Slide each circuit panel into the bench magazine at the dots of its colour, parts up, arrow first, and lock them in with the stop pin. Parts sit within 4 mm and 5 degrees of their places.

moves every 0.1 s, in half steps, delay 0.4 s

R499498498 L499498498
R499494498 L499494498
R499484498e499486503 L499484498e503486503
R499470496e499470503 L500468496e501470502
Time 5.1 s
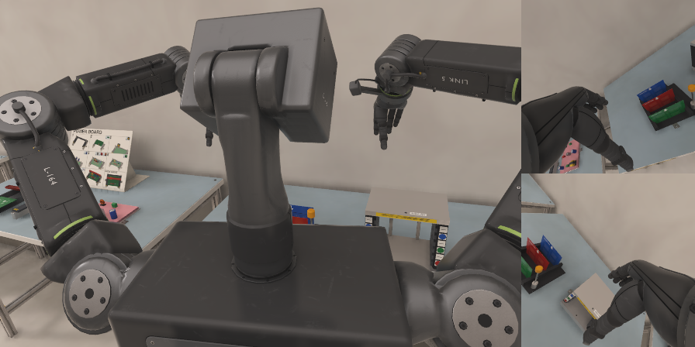C524 R560564437500600500519500598081t513490603i518589604m503590605r489590602l476588586e600531353 L464561457500600500481500402081t513510603i518411604m503411605r489410602l476412586e401530387

R500452496e499454503 L500452496e503454501
R500438496e496446501 L500438496e504446500
R500436496e497446503 L499438496e505444502
R499438498e497444503 L499438498e505444502
R499442498e499446503 L499442498e503446503
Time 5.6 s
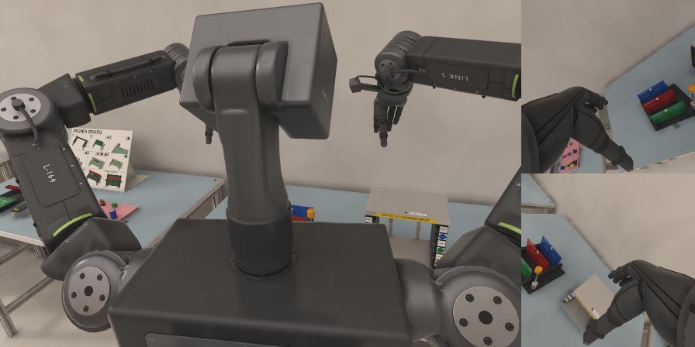C524 R560561437500600500519500598081t513490603i518589604m503590605r489590602l476588586e600529353 L464558457500600500481500402081t513510603i518411604m503411605r489410602l476412586e401528387

R499444498e499446503 L499444498e503446503
R499446498e499446503 L501446497e501446502
R500444496e499446503 L500444496e501446502
R500444496e499446503 L500444496e501446502
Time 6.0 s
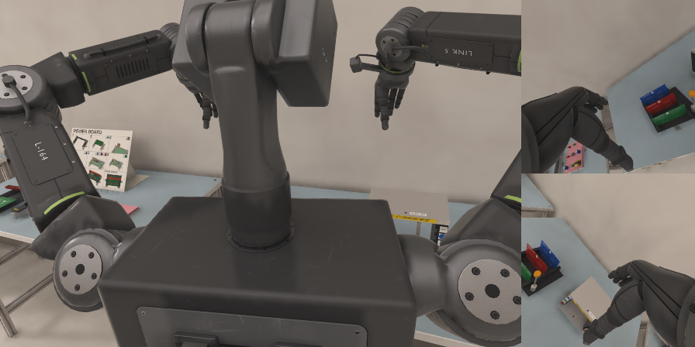C524 R560552437500600500519500598081t513490603i518589604m503590605r489590602l476588586e600520353 L464549457500600500481500402081t513510603i518411604m503411605r489410602l476412586e402519386

R500444496e499446503 L499444496e503446501
R499446498e499448503 L499446498e503446503
R499452498e500450504 L499450498e501448504
R499462498e501454504 L499462498e500454504
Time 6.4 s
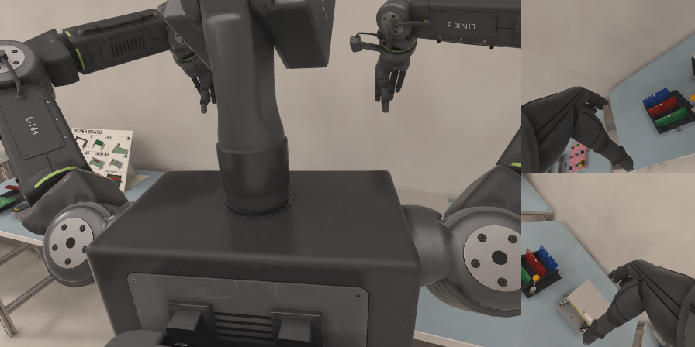C524 R560543437500600500519500598081t513490603i518589604m503590605r489590602l476588586e600511353 L465540457500600500481500402081t513510603i518411604m503411605r489410602l476412586e402510386

hold
L500490496
hold
hold
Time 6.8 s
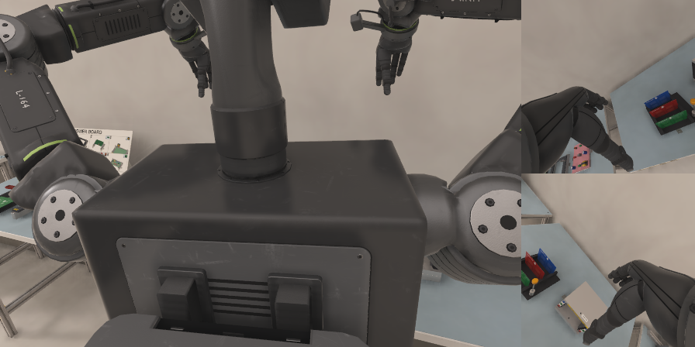C524 R560534437500600500519500598081t513490603i518589604m503590605r489590602l476588586e600502353 L464531457500600500481500402081t513510603i518411604m503411605r489410602l476412586e402501386

hold
B504501499
B510503497
B517506495
L498502507 B523508493
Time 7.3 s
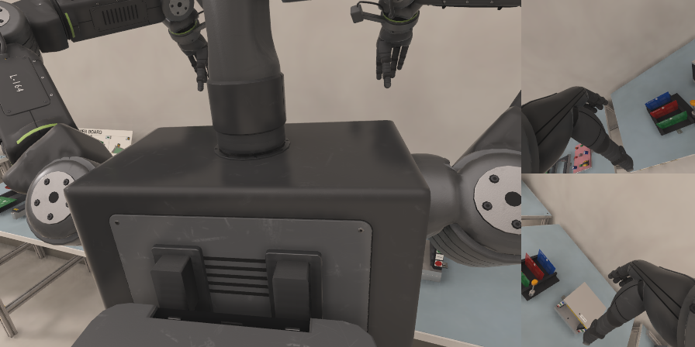C524 R560531437500600500519500598081t513490603i518589604m503590605r489590602l476588586e600498353 L465528457500600500481500402081t513510603i518411604m503411605r489410602l476412586e401497386

B530509491
B536511490
B541513488
B545514487
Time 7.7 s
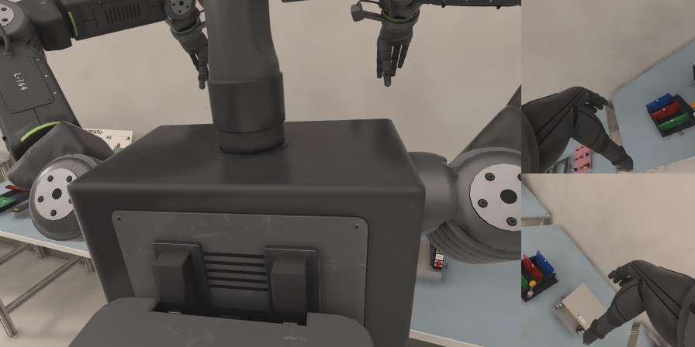C524 R561531440500600500520500598081t513490603i518589604m503590605r489590602l476588586e600498357 L465528460500600500480500402081t513510603i518411604m503411605r489410602l476412586e402497391

B549515486
B551516485
B553517484
B554517484
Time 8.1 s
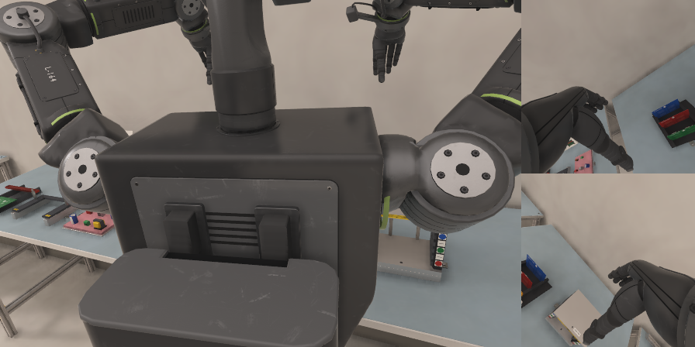C524 R563531454500600500523500597081t513490603i518589604m503590605r489590602l476588586e599498369 L468528478500600500477500403081t513510603i518411604m503411605r489410602l476412586e403497410

B554517484
B553516485
B551516485
B547515486
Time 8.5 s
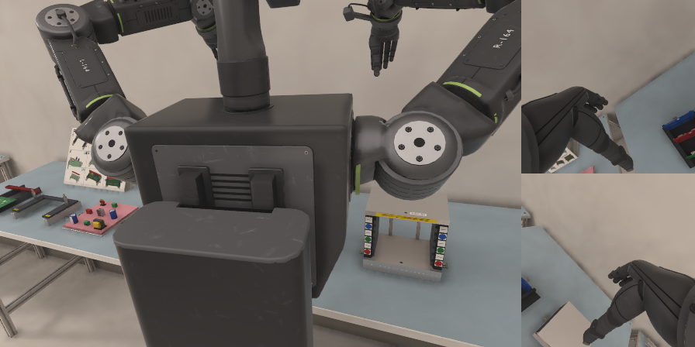C524 R566531474500600500527500596081t513490603i518589604m503590605r489590602l476588586e599498387 L473528501500600500473500404081t513510603i518411604m503411605r489410602l476412586e404497436

B543514487
B539512489
B534511490
B528509492
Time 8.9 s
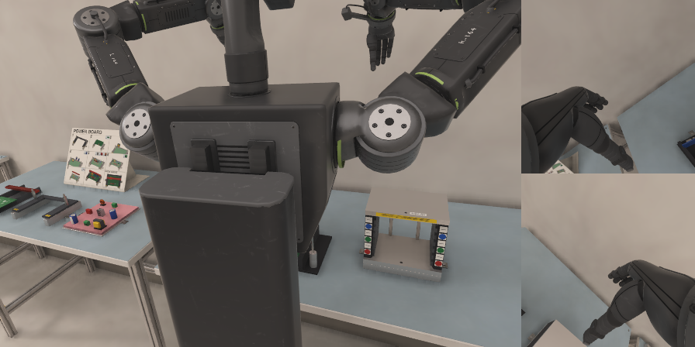C524 R571531494500600500532500595081t513490603i518589604m503590605r489590602l476588586e600498405 L479528526500600500468500405081t513510603i518411604m503411605r489410602l476412586e408497464

B521507494
B514504496
B507502498
hold
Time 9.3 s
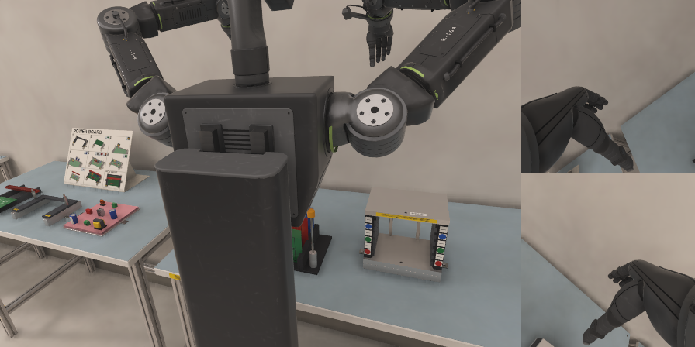C524 R575531509500600500535500594081t513490603i518589604m503590605r489590602l476588586e602498419 L485528544500600500465500406081t513510603i518411604m503411605r489410602l476412586e411497485

hold
hold
hold
hold
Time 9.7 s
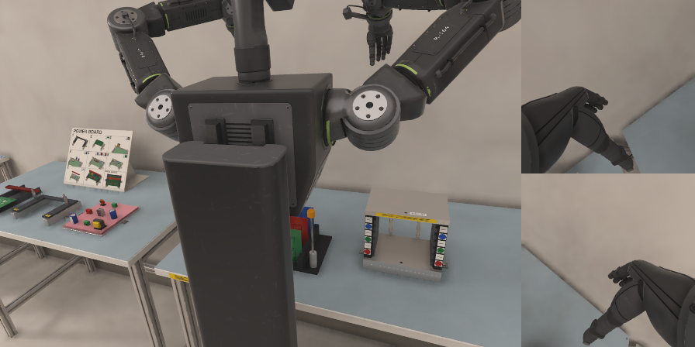C524 R577531516500600500536500593081t513490603i518589604m503590605r489590602l476588586e602498424 L487528552500600500464500407081t513510603i518411604m503411605r489410602l476412586e412497493

hold
hold
hold
hold
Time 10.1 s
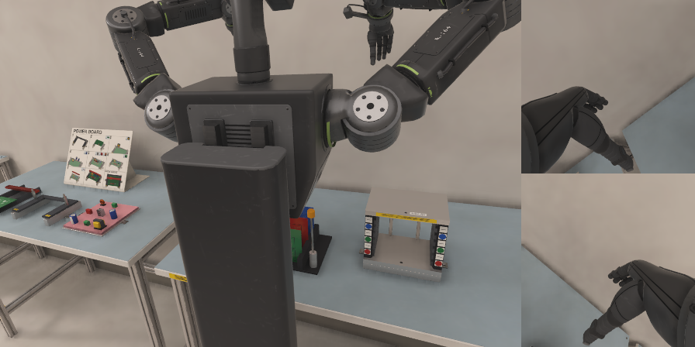C524 R577531514500600500536500593081t513490603i518589604m503590605r489590602l476588586e602498425 L487528550500600500464500407081t513510603i518411604m503411605r489410602l476412586e413497493

E491510
E469534
E444561
E430577
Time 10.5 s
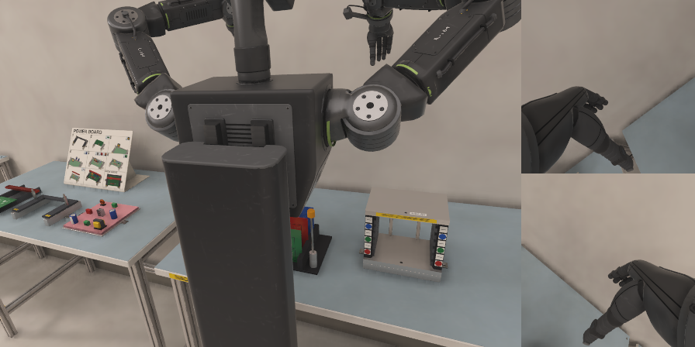C524 R577531515500600500536500593081t513490603i518589604m503590605r489590602l476588586e602498425 L487528551500600500464500407081t513510603i518411604m503411605r489410602l476412586e413497493

E436570
E459545
hold
hold
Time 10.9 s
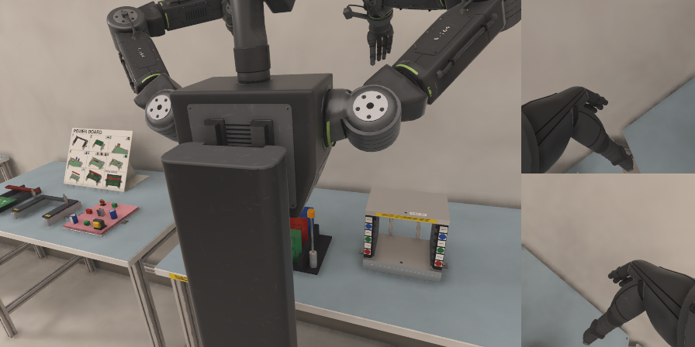C524 R577531515500600500536500593081t513490603i518589604m503590605r489590602l476588586e602498425 L487528551500600500464500407081t513510603i518411604m503411605r489410602l476412586e413497493

hold
hold
hold
hold
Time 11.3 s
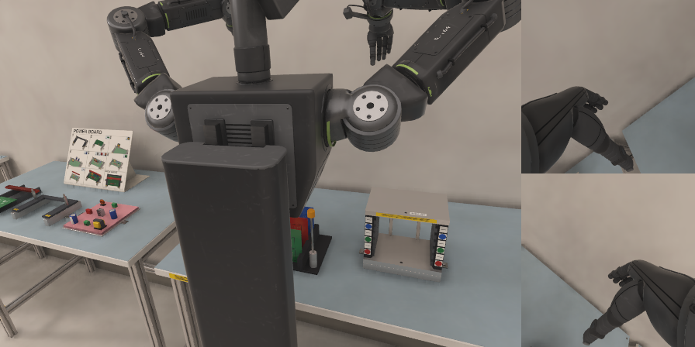C524 R577531515500600500536500593081t513490603i518589604m503590605r489590602l476588586e602498425 L487528551500600500464500407081t513510603i518411604m503411605r489410602l476412586e413497493

hold
R506500492500504500500
R520500486500510500500
R543502474500520503500e506494471
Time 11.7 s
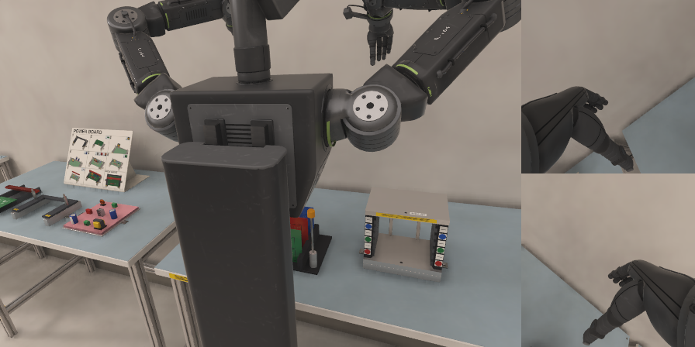C524 R577531515500600500536500593081t513490603i518589604m503590605r489590602l476588586e602498425 L487528551500600500464500407081t513510603i518411604m503411605r489410602l476412586e413497493

R565504458502532504500e507490451
R587508440504542508500e510488432
R604514420502552513500e513492417
R617524405503562518500e515500405
R620538389503570524500e517510394
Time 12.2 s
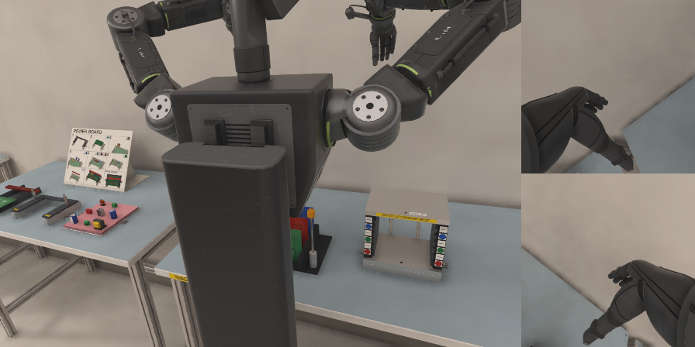C524 R580532513499600500540500591081t513490603i518589604m503590605r489590602l476588586e603498423 L487528551500600500464500407081t513510603i518411604m503411605r489410602l476412586e413497493

R616554378505574531500e516522385
R600572373506576539500e517536384
R579592373507576548500e518554386
R550610382506574555500e519568398
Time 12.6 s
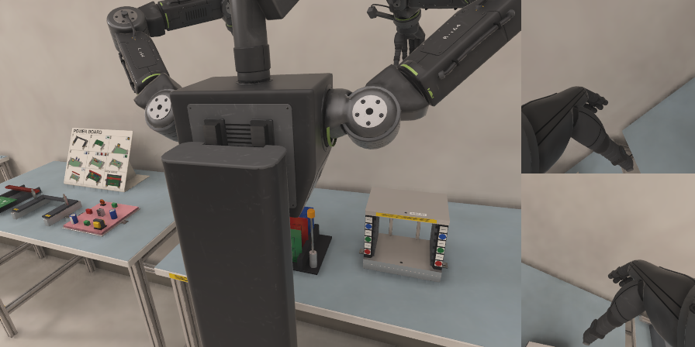C524 R596534503493600503563502577081t513490603i518589604m503590605r489590602l476588586e605497409 L487528551500600500464500407081t513510603i518411604m503411605r489410602l476412586e413497493

R517622396504568561500e520584412
R483630418501560564500e520590430
R452630439500552565500e519594450
R424624459495544564500e520596467
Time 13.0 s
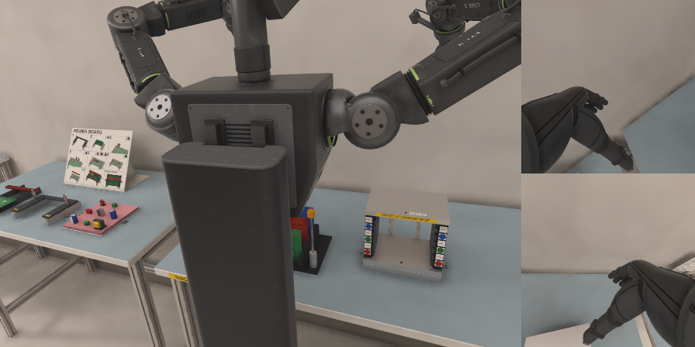C524 R613544483475596514588516545081t513490603i518589604m503590605r489590602l476588586e608503390 L487528551500600500464500407081t513510603i518411604m503411605r489410602l476412586e413497493

R404612474492534562500e520594486
R391596486490526555500e520588504
R387578494488518548500e521584512
R393562496488512542500e517570523
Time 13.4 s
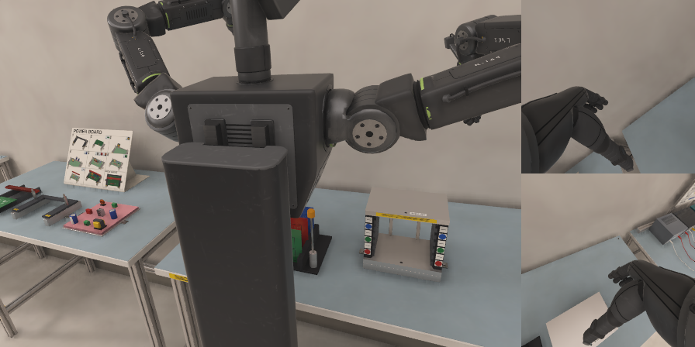C524 R613564469451582530587547514081t513490603i518589604m503590605r489590602l476588586e612517376 L487528551500600500464500407081t513510603i518411604m503411605r489410602l476412586e413497493

R405546498489506535500e516558524
R420534498491504526500e513544524
R439522498492502519500
R460512498
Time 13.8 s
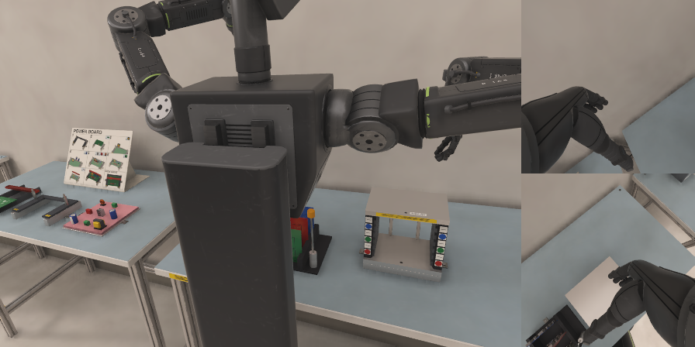C524 R596581466433564537568573497081t513490603i518589604m503590605r489590602l476588586e614531374 L487528551500600500464500407081t513510603i518411604m503411605r489410602l476412586e413497493

hold
hold
hold
hold
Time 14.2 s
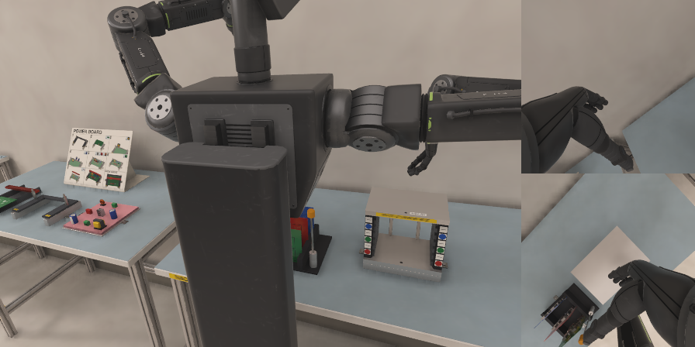C524 R582587466424554536555583491081t513490603i518589604m503590605r489590602l476588586e616539378 L487528551500600500464500407081t513510603i518411604m503411605r489410602l476412586e413497493

hold
hold
R497498497
R495498496
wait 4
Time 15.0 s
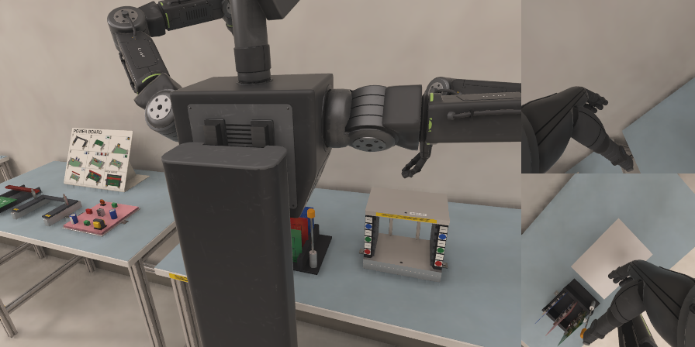C524 R580588466423553535553584490081t513490603i518589604m503590605r489590602l476588586e617540379 L487528551500600500464500407081t513510603i518411604m503411605r489410602l476412586e413497493

R496504499499502504500t500506501i500494501m500494500r500494500l500496502 L492500501
R490510502495504509500t500511501i500489501m500488500r500488500l500491504 L483500504
R479520506491508516500t500511501i500487501m500488500r500488500 L467500511
R471530509488512524500t500512500i500489500m500488500r500488500 L452498517
R460540516484518531500t500512500i500489500m500488500r500488500l501493503 L434500522
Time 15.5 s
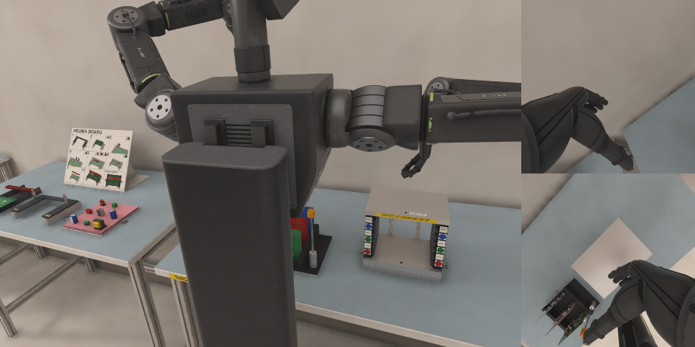C524 R580588466423553535553584490081t513490603i518589604m503590605r489590602l476588586e617540378 L487528551500600500464500407081t513510603i518411604m503411605r489410602l476412586e413497493

R455546519480520536500t500512500i500489500m500488500r500488500l501489502 L423500526e463512485
R450550525478522539500t500512500i500489500m500488500r500488500l500484502 L423500526
R449550530475522539500t500511500i500488500m500488500r500488500l500488500 L431498523
R446552533472522536500t500510500i500488500m500488500r500488500l500490500 L447498516
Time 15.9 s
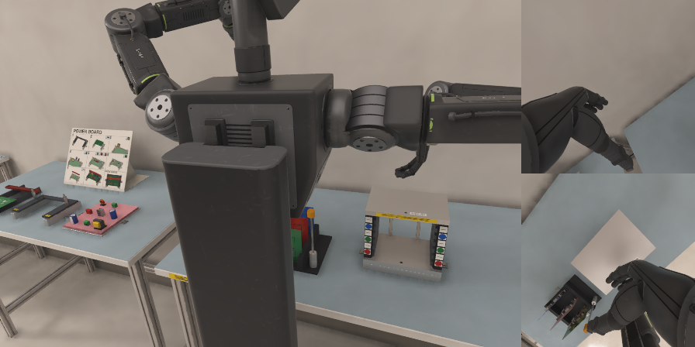C524 R577591467420548536545588485062t513502605i518575606m503577605r490577602l476579590e617543381 L483528553500600500464500407081t513510603i518411604m503411605r489410602l476412586e410498493

R446550536469522534500t500510500i500494500m500495500r500495500l500494500 L464500511
R442550537466522531500t500503500i500495500m500495500r500496500e493568567 L479500506
R439550540464520527500t500504500l500496500
R437548544461520525500t501506498i500494499m500497499
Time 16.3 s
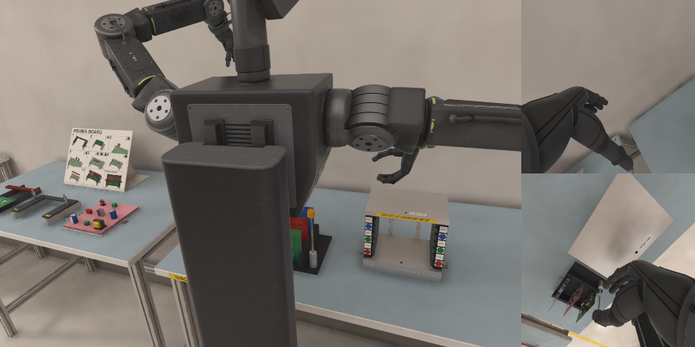C524 R570598471416535541523592469033t513516605i518562606m503562605r490562602l477564592e618551387 L472528557500600500464500407081t513510603i518411604m503411605r489410602l476412586e404501490

R436546545459520520500t500502500i500499500m500499500
R433544545457522516500
R433542545457522513500i500502500
R431542547455520509500
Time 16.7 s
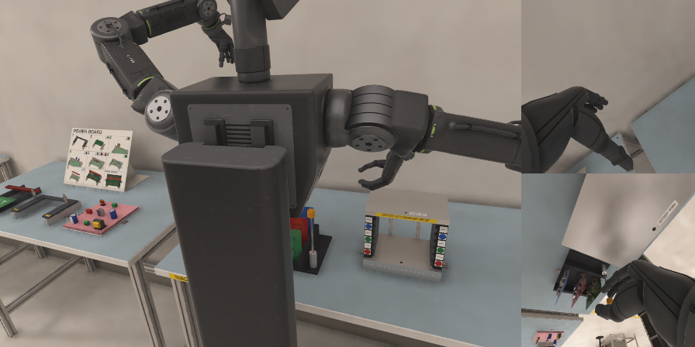C524 R560606478415527546501587451018t513523605i518554606m503554606r490555602l477558592e617563398 L467528559500600500464500407081t513510603i518411604m503411605r489410602l476412586e402502490

R430540545454520505500
R431538544453518500500e461524593
R431536544453518497500e461512595 L500498497
R433536542454518492500e458502596
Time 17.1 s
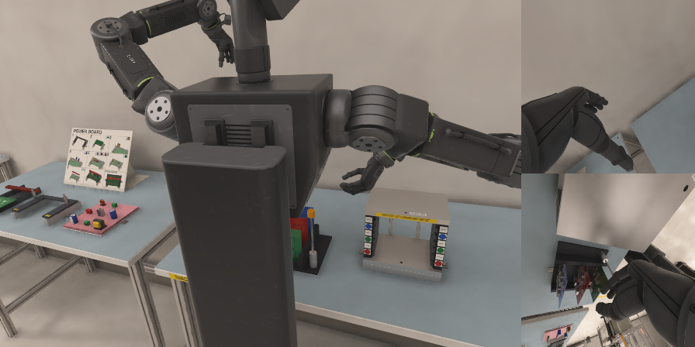C524 R550614486418529549486572432015t513525605i518552606m503553605r490554602l477556592e613573411 L467528559500600500464500407081t513510603i518411604m503411605r489410602l476412586e402502489

R433534542454518490500e454496597
R434532538455518485500e450494596
R435530537455516482500e444488597
R436530535457516479500e440482596
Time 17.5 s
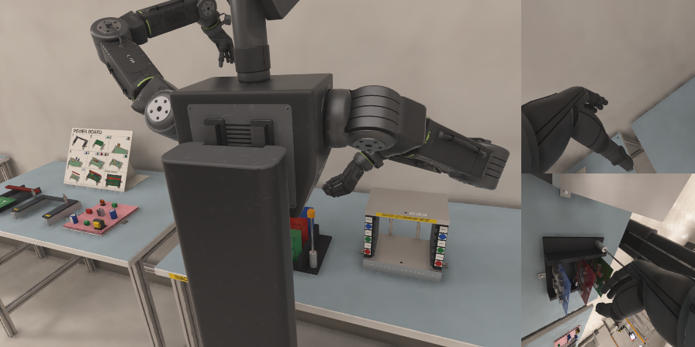C524 R539621494422541548476551417015t513525605i518553605m503553606r490554602l477556592e607579425 L467528559500600500464500407081t513510603i518411604m503411605r489410602l476412586e402502489

R437528534457514477500e433476595
R439528532458514475500e425472594
R441526529460514474500e417470592
R445524527462514473500e414472579
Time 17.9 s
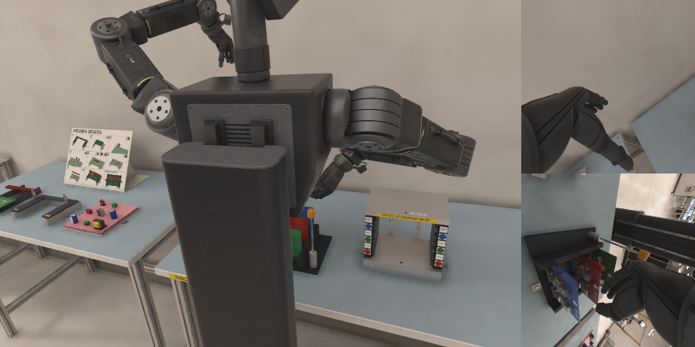C524 R528628501430558542470530409015t513525605i518553605m503553606r490554602l477556592e599578441 L467528559500600500464500407081t513510603i518411604m503411605r489410602l476412586e402502489

R451522524465512476500e413482565
R463516516474510481500e429486550
R474510509483506486500e447490534
Re470492519
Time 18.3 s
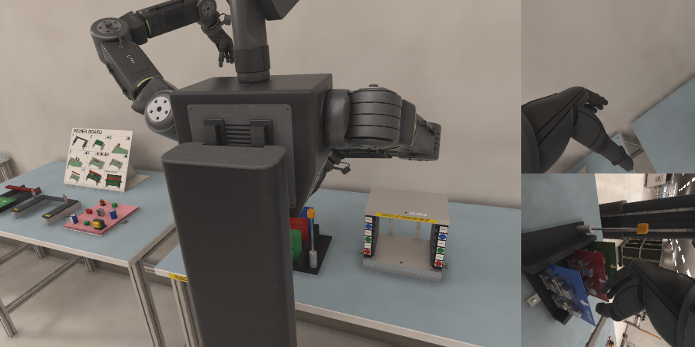C524 R518633506441575530466511407015t513525605i518553605m503553606r490554602l477556592e587574456 L467528559500600500464500407081t513510603i518411604m503411605r489410602l476412586e402502489

hold
hold
R501498498500500500500
hold
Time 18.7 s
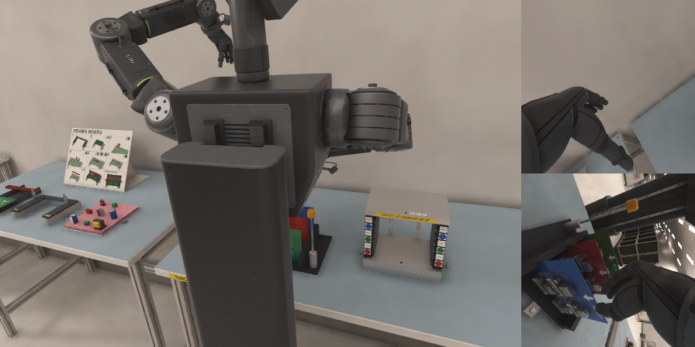C524 R511637510452586520461500408015t513525605i518553605m503553606r490554602l477556592e576571465 L466528559500600500464500407081t513510603i518411604m503411605r489410602l476412586e402502489

hold
hold
R501500496
hold
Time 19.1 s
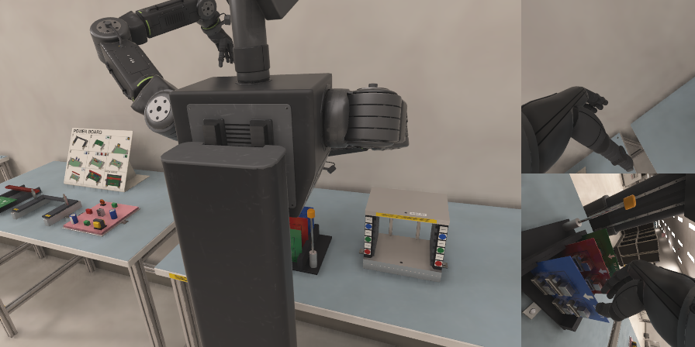C524 R511637510454587519461499408015t513525605i518553605m503553606r490554602l477556592e574571466 L467528559500600500464500407081t513510603i518411604m503411605r489410602l476412586e402502489

R505500494 L504496493
R505500494
L504496493
hold
hold
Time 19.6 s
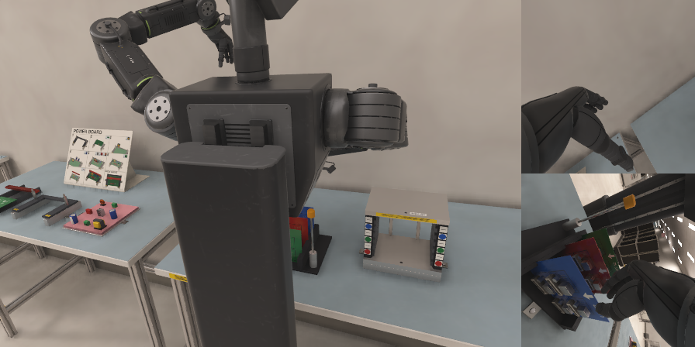C524 R511637510454587518461499408015t513525605i518553605m503553606r490554602l477556592e574571466 L467528559500600500464500407081t513510603i518411604m503411605r489410602l476412586e402502489

L501498496
hold
R500500497
R500506497
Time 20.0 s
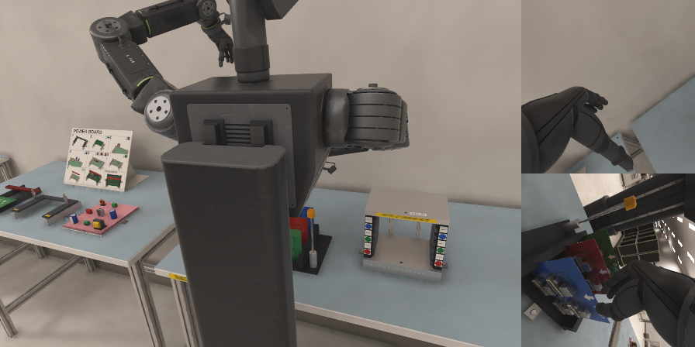C524 R511637510454587518461499408015t513525605i518553605m503553606r490554602l477556592e574571466 L467528559500600500464500407081t513510603i518411604m503411605r489410602l476412586e402502489

R498514496
R500526494
R500536494
R500544497
R500544497
R501536496
R501524496
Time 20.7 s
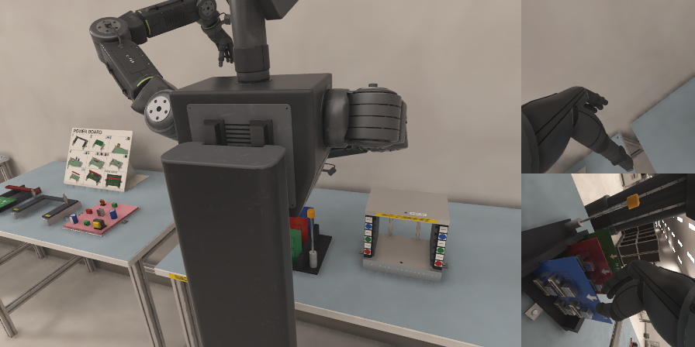C524 R511640510454587518461499408015t513525605i518553605m503553606r490554602l477556592e573572466 L467528559500600500464500407081t513510603i518411604m503411605r489410602l476412586e402502489

hold
hold
hold
Rt500505500i500496500m500496500r500496500l500495500
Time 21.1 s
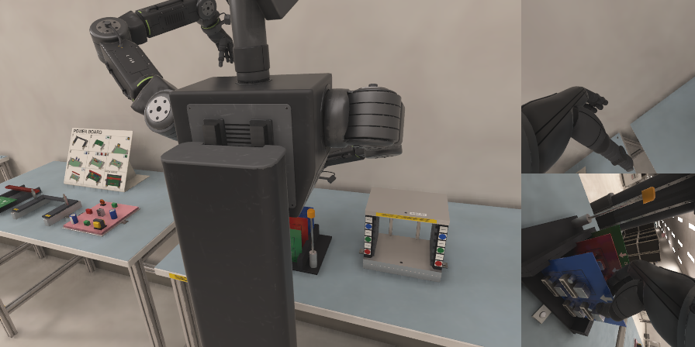C524 R511647510454587518461498408015t513525605i518553605m503553606r490554602l477556592e570576466 L467528559500600500464500407081t513510603i518411604m503411605r489410602l476412586e402502489

Rt500506500i500495500m500494500r500494500l500494500
Rt500506500i500495500l500494500
Rt500506500i500495500m500494500r500494500l500494500
Rt500505500i500495500m500494500r500494500l500494500
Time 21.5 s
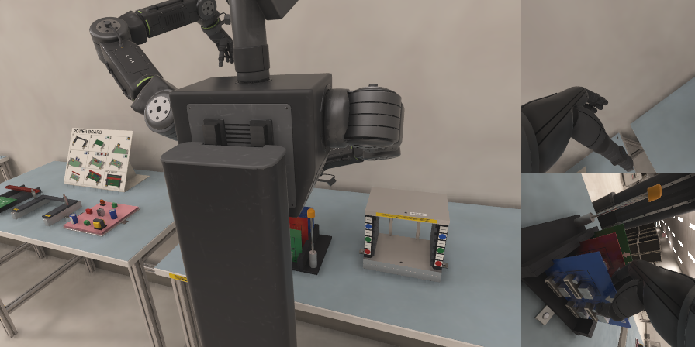C524 R511648509454587518461499408015t513525605i518553605m503553606r490554602l477556592e569577466 L467528558500600500464500407081t513510603i518411604m503411605r489410602l476412586e402502489

Rt500506500i500495500r500494500
Rt500503499i500498499m500499499r500494500l500495499
Rt501508496i500497498m500499498r500498499
Rt501511495i500496498m500498498r500497499
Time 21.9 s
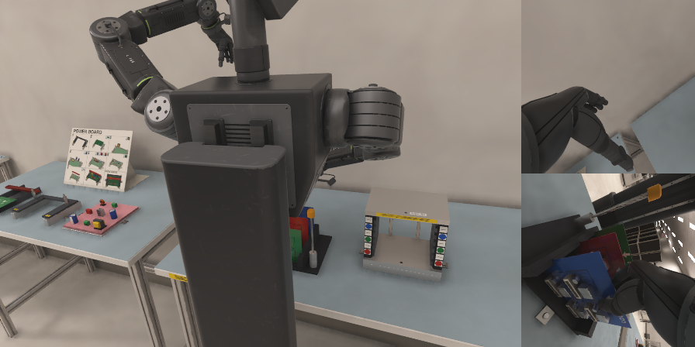C524 R511648509454587518461499408002t513532605i518547606m503546606r489547603l476548592e569577466 L467528559500600500464500407081t513510603i518411604m503411605r489410602l476412586e402502489

Ri500497499r501496498l501499500
Rt501511496i499496499m500497499r501497499
hold
hold
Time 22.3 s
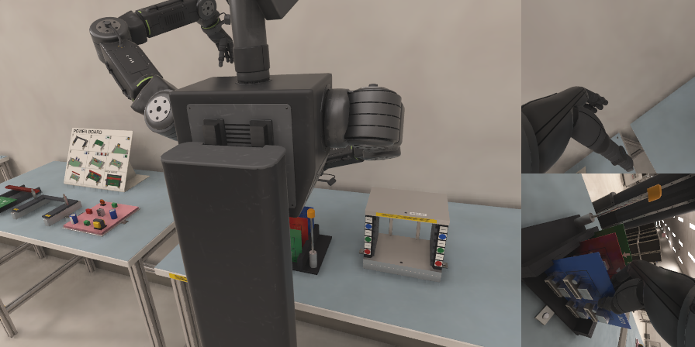C524 R511648509454587519461499408000t513533605i518544605m503545605r489544603l476543592e569577466 L467528558500600500464500407081t513510603i518411604m503411605r489410602l476412586e402502489

hold
R501498498
R500496500
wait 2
R501490498
R501480498
R501462498
R503446497r500496498l500499500
R504434498
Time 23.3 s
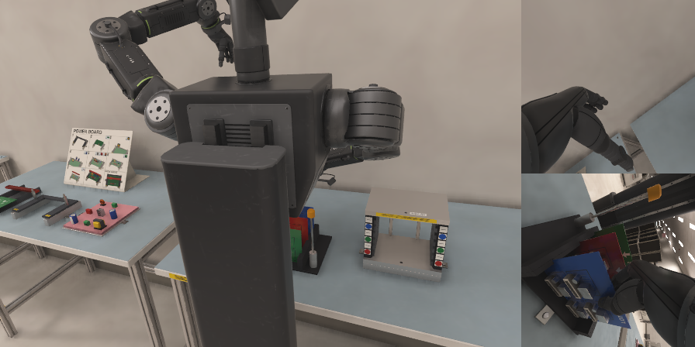C524 R511648509454587518461499408000t513534604i517544605m503544605r489544603l477543592e569577466 L467528558500600500464500407081t513510603i518411604m503411605r489410602l476412586e402502489

R503432497
R501444496
R501458496
hold
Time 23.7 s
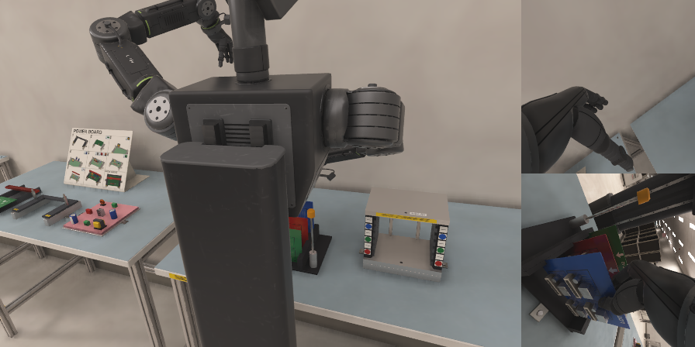C524 R510642510454587519461499408000t513534604i517544605m503544605r489543603l476542592e571574466 L467528559500600500464500407081t513510603i518411604m503411605r489410602l476412586e402502489

R501488498
hold
Rt499509497i500494498m500499500l501499500
hold
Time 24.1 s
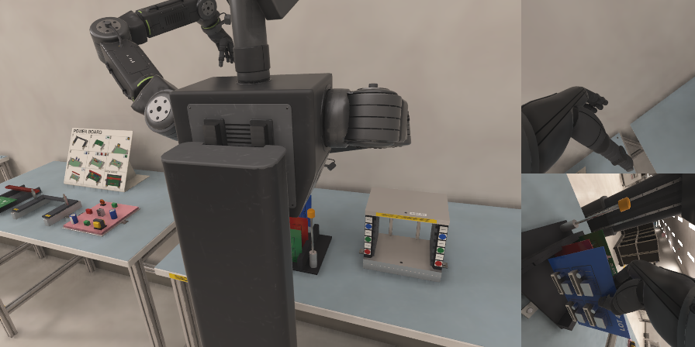C524 R511634510454587519461499408000t513534604i517545606m503543605r489541602l476542592e575569466 L467528558500600500464500407081t513510603i518411604m503411605r489410602l476412586e402502489

hold
R501494493504500501500
R502492491510502501500
R506484490521502500500
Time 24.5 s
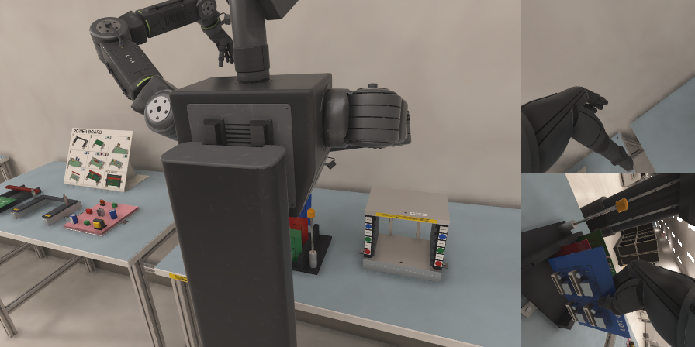C524 R511633510454587519461499408000t513534604i517545606m503544605r489541602l477541592e576569466 L467528559500600500464500407081t513510603i518411604m503411605r489410602l476412586e402502489

R509480487531502500500
R511474483541500501500
R512470479546500502500
R514472478550500503500
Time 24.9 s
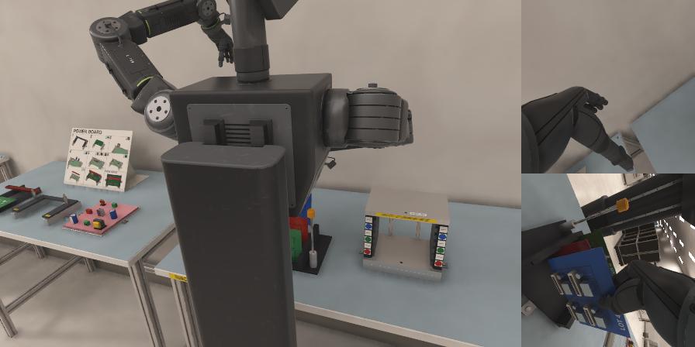C524 R511633510454586521460502408000t513534604i518545606m503544605r489541602l477541592e577568466 L467528559500600500464500407081t513510603i518411604m503411605r489410602l476412586e402502489

R514474478551500504500
R515476479550500506500
R515478479550500506500
R518482479552500507500e550486453
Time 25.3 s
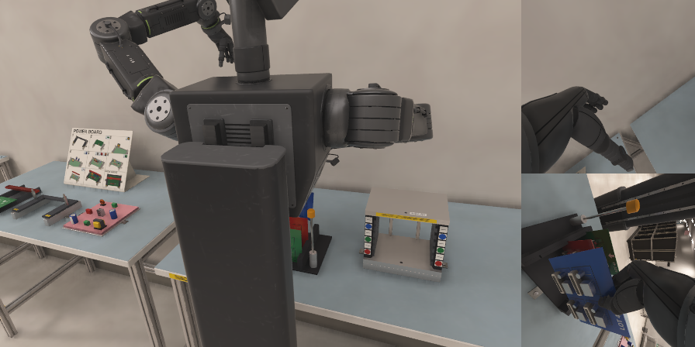C524 R512629508454579541460522411000t513534604i518545606m503544605r489541602l477541592e586565462 L467528559500600500464500407081t513510603i518411604m503411605r489410602l476412586e402502489

R518484479552500507500
R519486477550500509500
R519486477550498509500
R521486476551498511500
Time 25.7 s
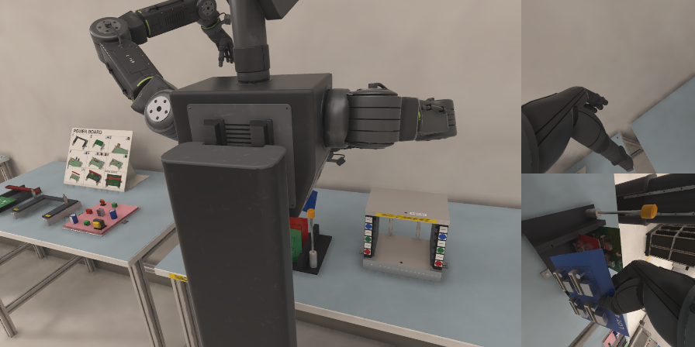C524 R515625506453563562459546421000t513534604i518545606m503544606r489541602l477541592e596562454 L467528559500600500464500407081t513510603i518411604m503411605r489410602l476412586e402502489

R522488474551496511500
R525488471551496511500
R526488469551496511500i500494497r501500500
R528486466551496511500
